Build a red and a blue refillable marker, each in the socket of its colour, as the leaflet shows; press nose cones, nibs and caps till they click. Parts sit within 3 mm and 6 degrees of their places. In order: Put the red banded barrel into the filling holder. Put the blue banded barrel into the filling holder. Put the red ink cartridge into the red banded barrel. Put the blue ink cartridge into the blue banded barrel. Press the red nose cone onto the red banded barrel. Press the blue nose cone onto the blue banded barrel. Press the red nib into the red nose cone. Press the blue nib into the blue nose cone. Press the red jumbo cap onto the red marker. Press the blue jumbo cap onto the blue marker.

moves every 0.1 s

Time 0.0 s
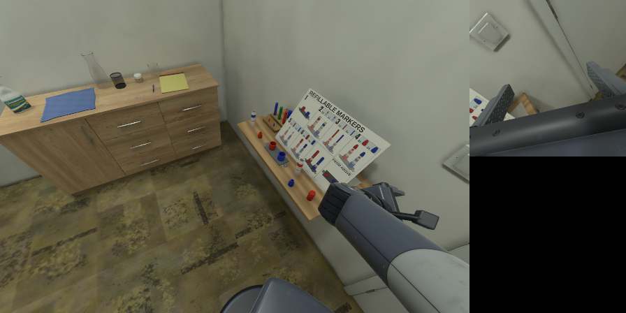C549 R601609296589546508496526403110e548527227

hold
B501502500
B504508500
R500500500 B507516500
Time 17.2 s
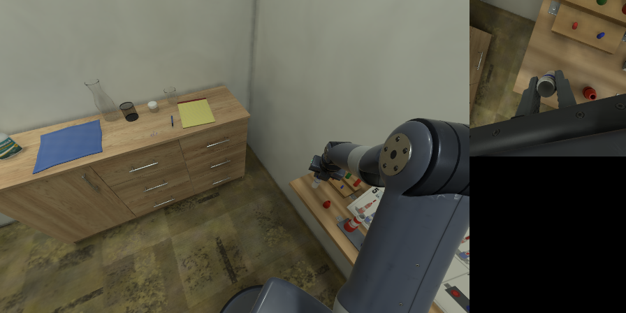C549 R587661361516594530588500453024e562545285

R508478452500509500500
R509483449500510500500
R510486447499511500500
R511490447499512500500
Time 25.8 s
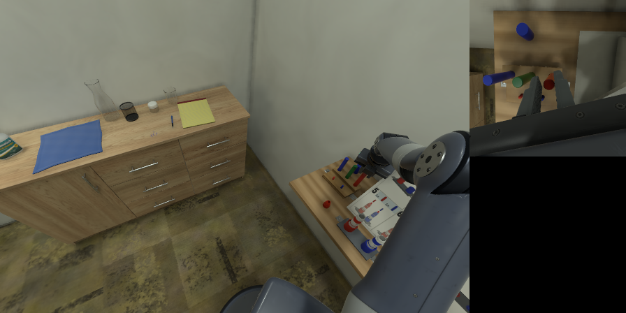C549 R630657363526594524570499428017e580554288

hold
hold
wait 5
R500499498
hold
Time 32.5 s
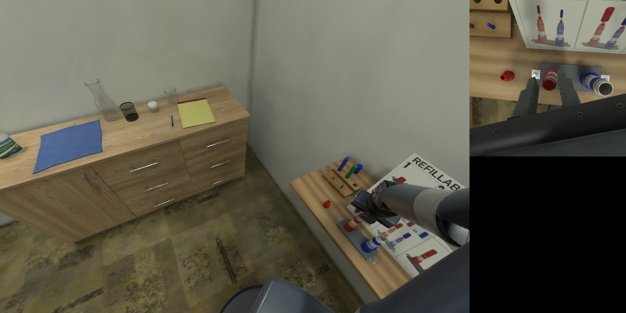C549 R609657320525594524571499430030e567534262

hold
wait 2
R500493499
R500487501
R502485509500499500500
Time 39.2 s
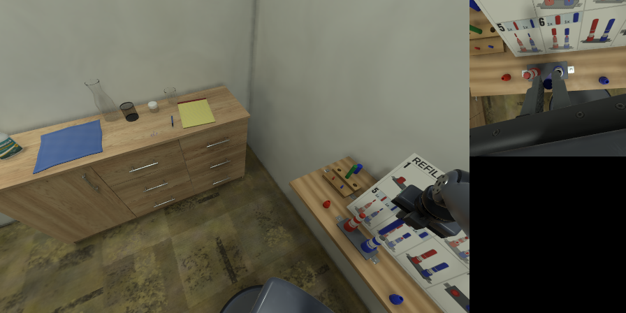C549 R616628304529593522559501419015e551527236

R494503482
R497502493499501500500
hold
hold
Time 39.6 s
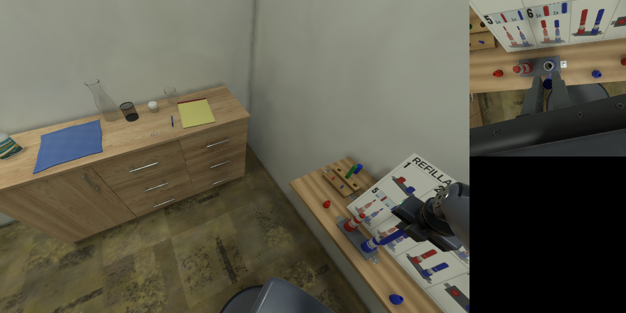C549 R613629297529593520558499418015e549527233

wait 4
R501500500
hold
hold
hold
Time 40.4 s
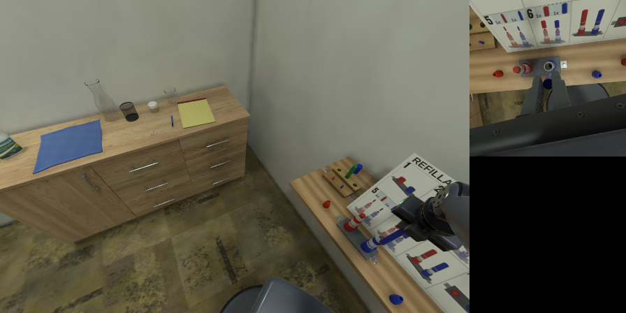C549 R614629298529594520557499418015e549527234

R503500503
R506500506
R508501508
R509502508
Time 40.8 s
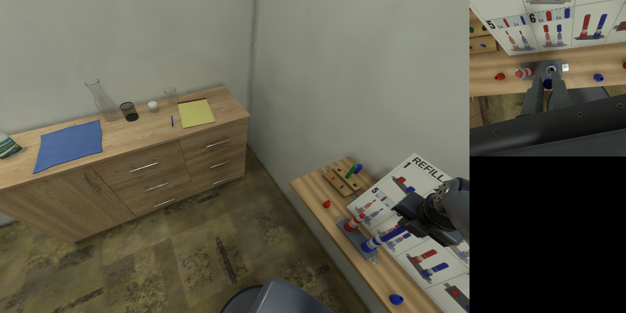C549 R616629300529594520557499418015e551527236

R507502506
R504502503
R501503501
R500504500
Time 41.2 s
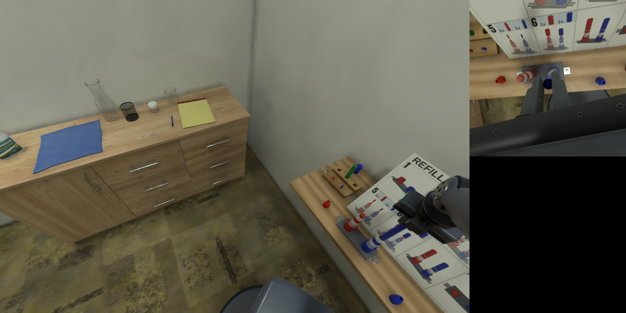C549 R618631302529594520557499418015e554527238

R500505500
R500508499
R500515499
R500521500
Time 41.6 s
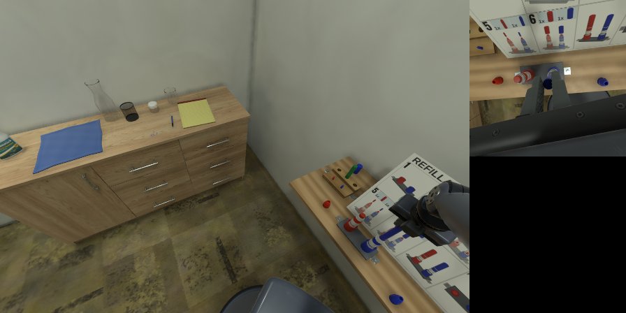C549 R618636302529594520557499418015e556527241

R500528500
R500533499
R501534499
R500531499
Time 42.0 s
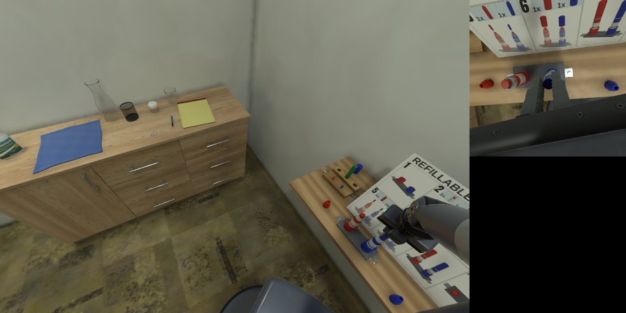C549 R618650302529594520557499418015e563530249

R500523500
R500514500
R500508499
R500504499
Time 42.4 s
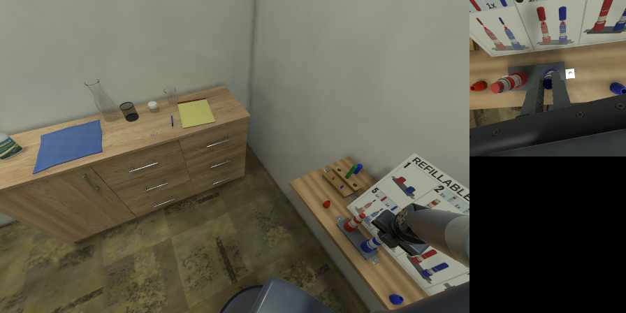C549 R618656302529594520558499418015e568532254

hold
hold
R500501500500500500515
hold
hold
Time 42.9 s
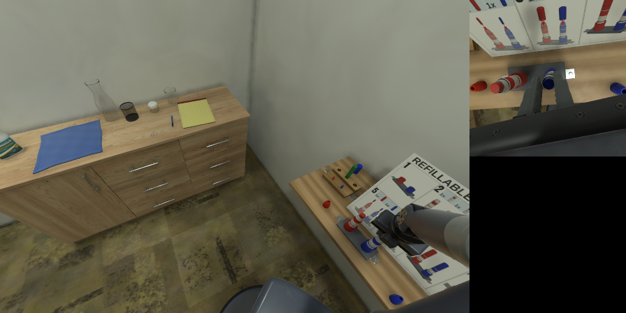C549 R618657302529593520558499418024e568532254

R500500499
hold
hold
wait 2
R500493500
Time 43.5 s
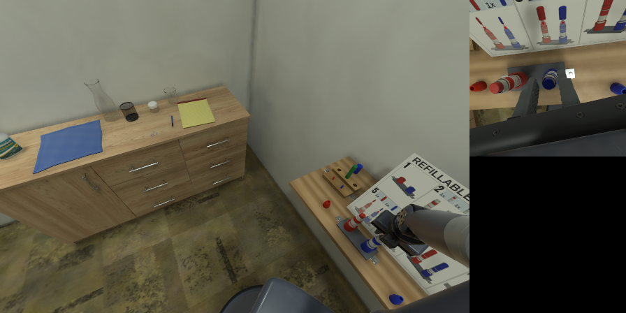C549 R617656302529594520558499418030e568532254

R500486502500500500520
R499482512500498500500
R497484525500495501500
R493492539500492501500
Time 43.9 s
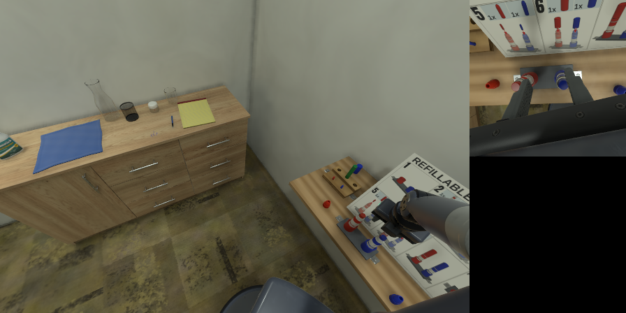C549 R617650310528594521561500421050e565531253

R490503548500490500500
R486514551500488500500
R483521548500487501500
R479526543500487501500
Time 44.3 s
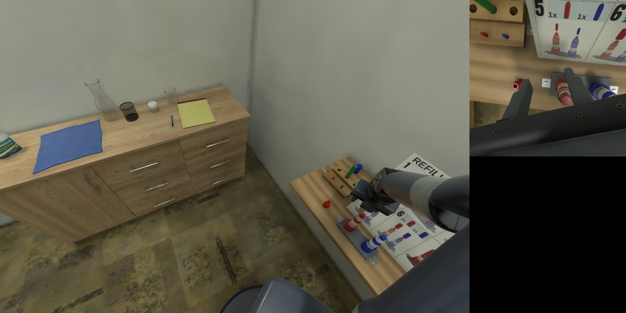C549 R610656331523594525574499433050e568536266

R475530537500488501500
R470530529500490501500
R469526520500492500500
R476517511501494500500
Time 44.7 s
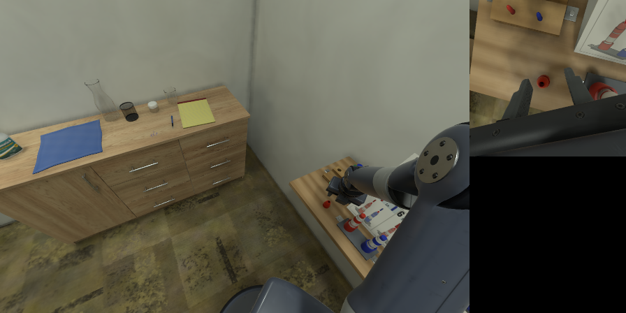C549 R599668342519594527583499444050e568543280

R485509504
R493503499
hold
hold
hold
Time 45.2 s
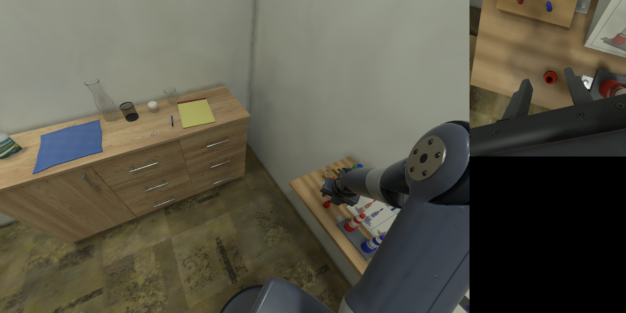C549 R595670343518594528584500446050e567544282

R500504500
R500509500
R500514500
R500518499
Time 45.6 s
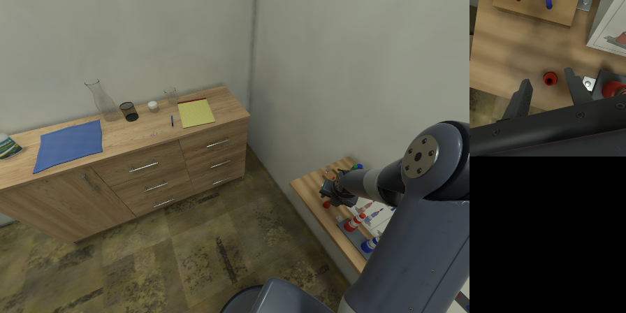C549 R595673343518594528584500446050e568546285

R500520499
R500519499
R500514499
R500508499
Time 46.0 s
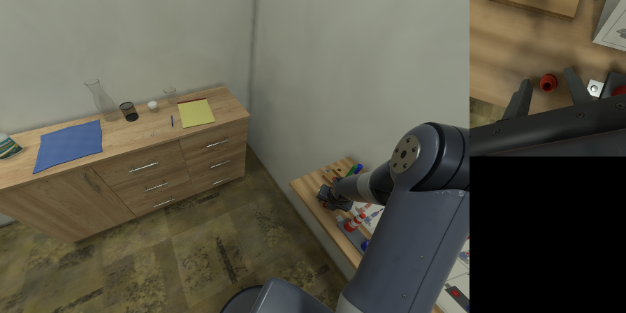C549 R595681343518594528584500446050e570551290

R500503499
hold
hold
R500499499500500500460
R500499499500500500460
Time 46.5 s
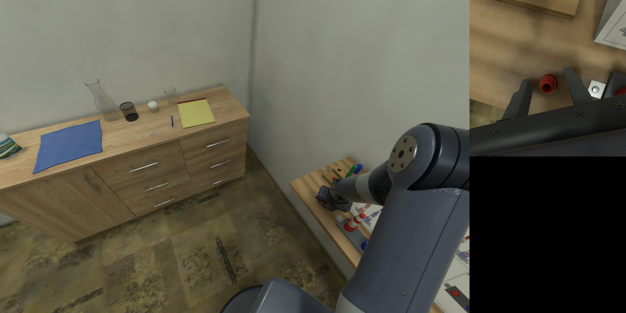C549 R595683343518594528584500446050e570552291

R500499499500500500460
R500500499500500500460
hold
hold
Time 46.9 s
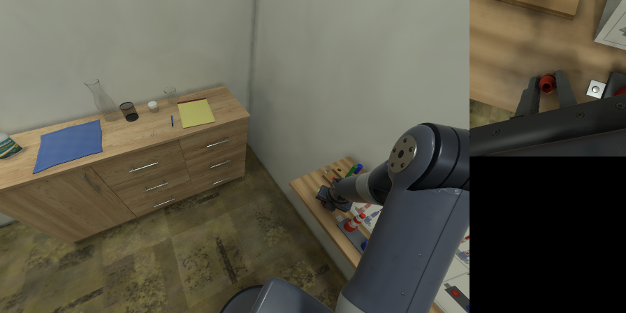C549 R595683343518594528584500446025e570552291

hold
hold
R500494499
R501486498
R503473494500502500500
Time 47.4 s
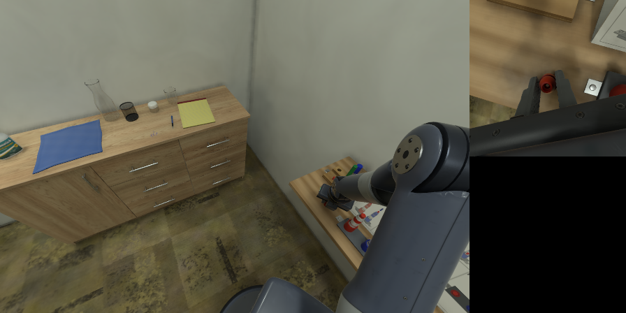C549 R595679343518594528584500445025e570550289

R505462488500505500500
R508456481500506500500
R511456476500507500500
R515459471500508500500
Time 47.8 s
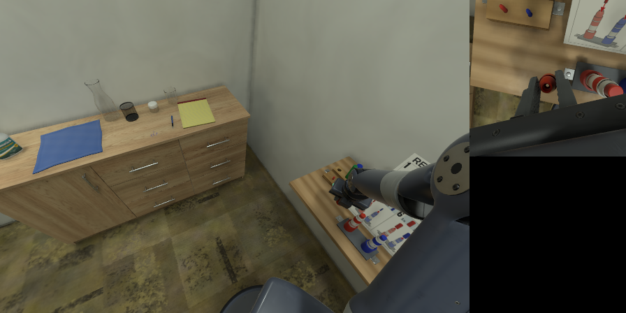C549 R599660334521594526578500437025e566539274

R517464467500508500500
R518475465499507500500
R517485466499505500500
R513493475500503500500
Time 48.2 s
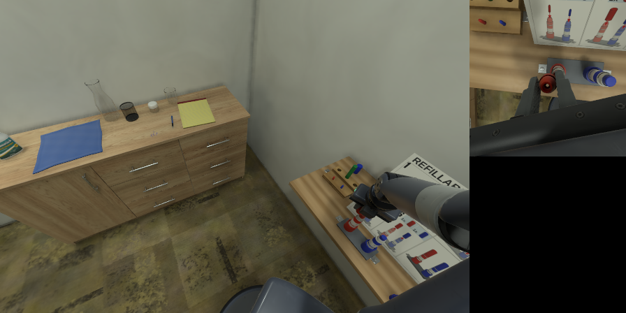C549 R606650320523594524572500431025e563532259

R508498486500502500500
R504501494
hold
hold
hold
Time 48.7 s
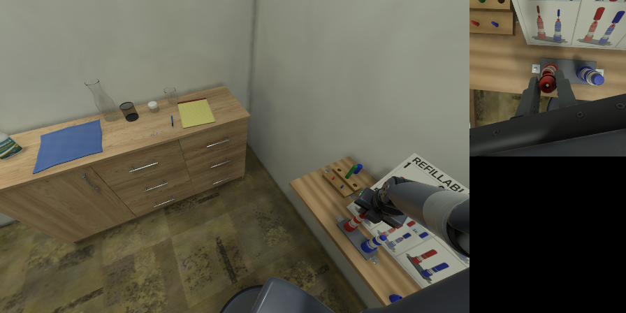C549 R608651318523594523571500430025e564532257

R501500502
R503502504
R503504503
R502506502
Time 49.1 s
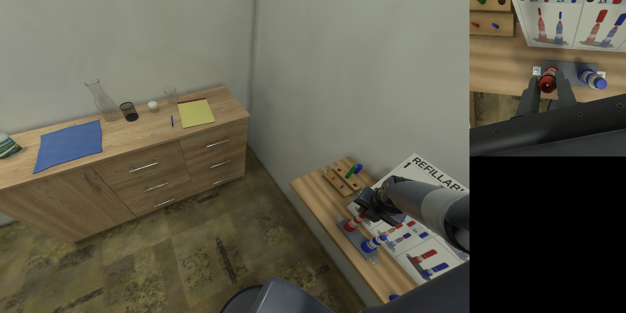C549 R608652319523594523571500430025e565532258

R501507501
R500507500
R500506500
R500505500
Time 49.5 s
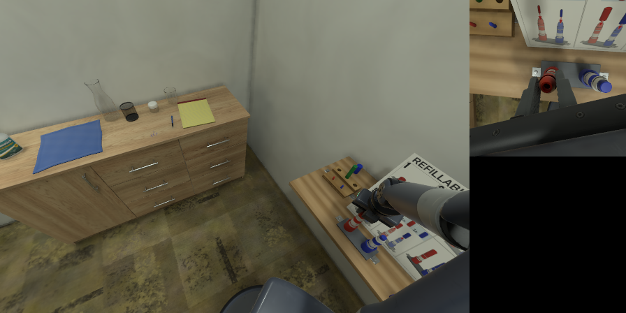C549 R609655320523594524571500430025e566533261

R500504499
R500504499
hold
hold
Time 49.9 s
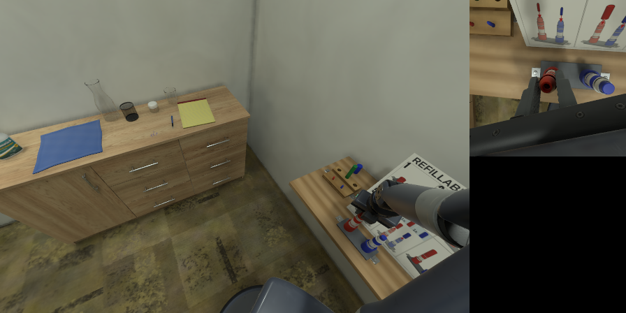C549 R609657320523594524571500430025e567534262

R500500499
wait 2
R500503499
R500507499
R500509499
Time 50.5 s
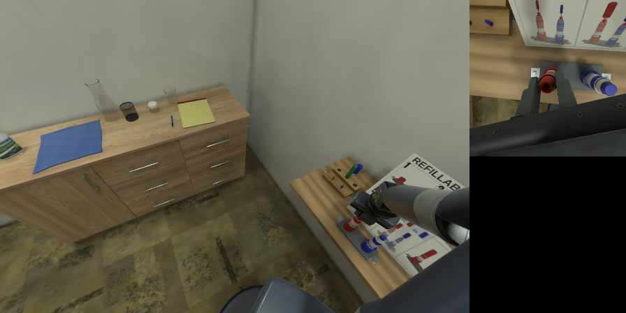C549 R609658320524594524571500430025e568534263

R500509499
R500510499
R500512499
R500512498
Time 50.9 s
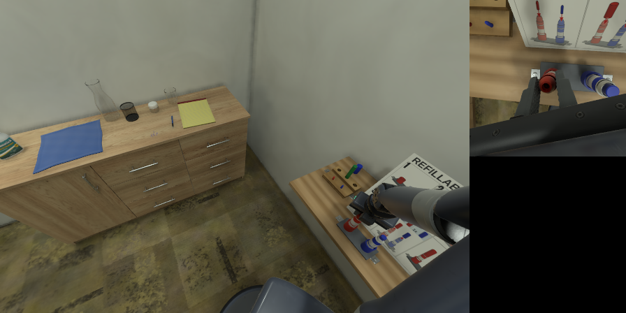C549 R609659320524594525571500430025e569535265

R499511498
R499505498
R499499498
R500495499
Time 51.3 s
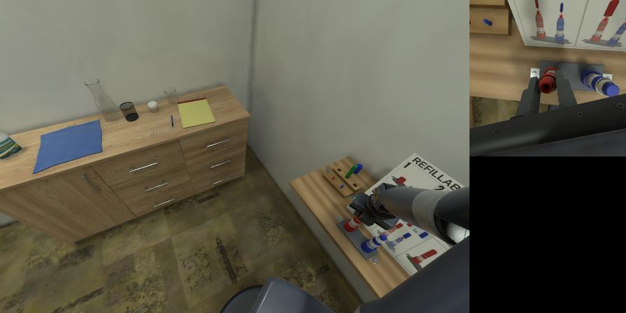C549 R609659320524594524571500430025e568535264

R500491499
R500493499
R500497499
hold
hold
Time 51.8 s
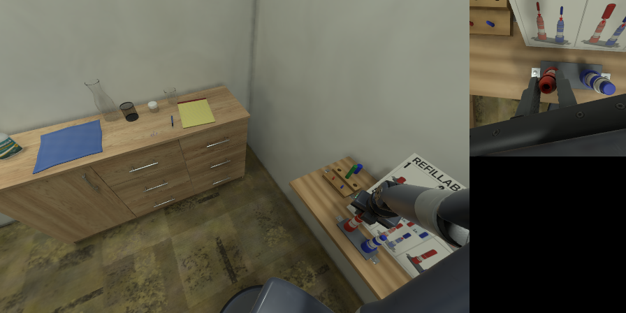C549 R609657320523594524571500430025e567534262

R500502499
R500504499
R500505499
R500504499
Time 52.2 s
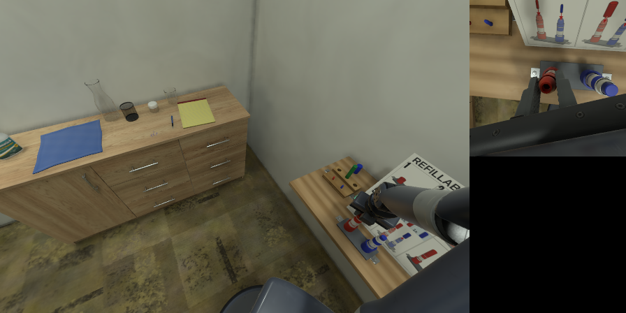C549 R609659320523594524571500430025e568535263

hold
hold
hold
R500499499500500500515
hold
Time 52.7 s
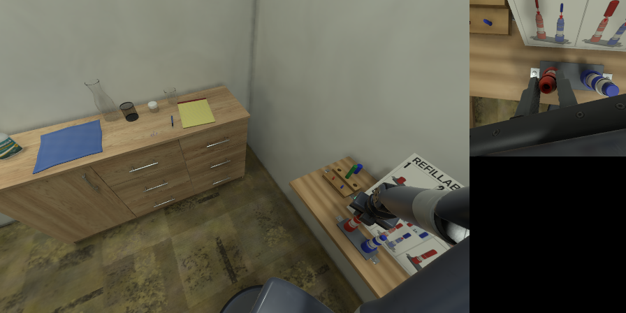C549 R609659320523594524571500430025e568535264

hold
hold
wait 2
R500493499
R500485499
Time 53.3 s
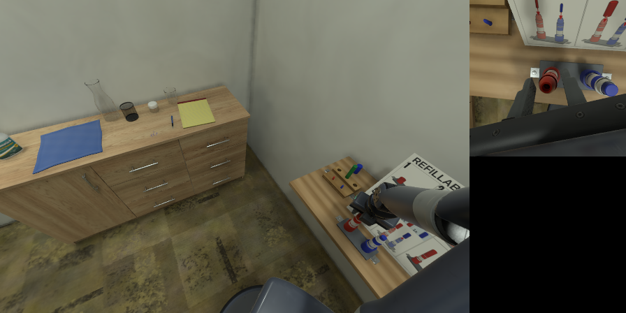C549 R609658319523594524571500430040e568534263

R500476499
R500473497500501500511
R499479486500504500500
R499488473500507500500
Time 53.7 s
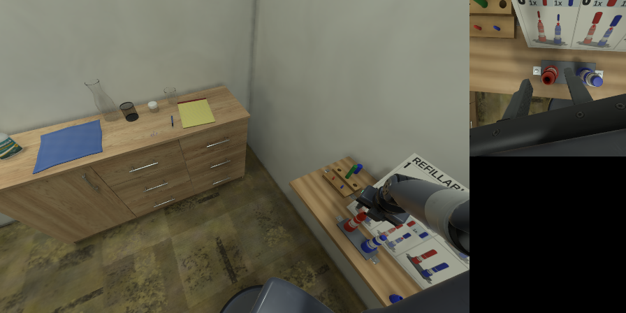C549 R609649319524594524570500429049e563531255

R502500460500511501500
R505509452500515501500
R507516451499517500500
R509518454499518500500
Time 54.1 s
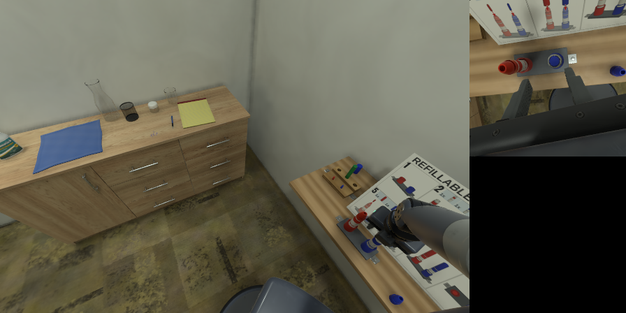C549 R610651298528594518553500415051e561529248

R512521457499518501500
R514522458499518500500
R516523458499518500500
R517524458499518500500
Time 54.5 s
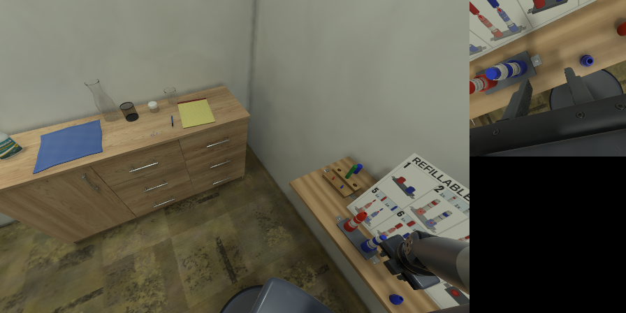C549 R616660280530595509529500404051e567530248

R518524460500516500500
R516521465500512500500
R511513476499507500500
R506506486499504500500
